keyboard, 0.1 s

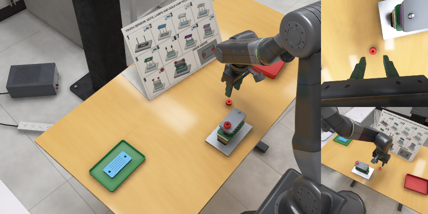R 264 989 823, 0 100 0, -73 0 -68, 40. Base. Camera 1863, 0 80 60, 100 0 0

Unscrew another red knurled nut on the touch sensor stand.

> a2 r16 s11 e10
